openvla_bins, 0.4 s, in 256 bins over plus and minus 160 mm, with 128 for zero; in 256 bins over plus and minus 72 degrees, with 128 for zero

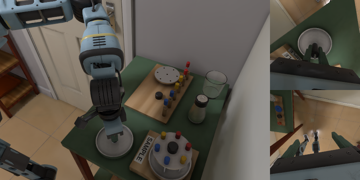R -190 435 568, 1 69 73, -10 72 -68, 110. L -70 146 661, 2 68 73, -31 -69 65, 21. Base. Camera 1474, -1 -69 -73

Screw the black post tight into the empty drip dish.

128 128 128 128 128 128 255 128 128 128 129 175 178 0 128 128 128
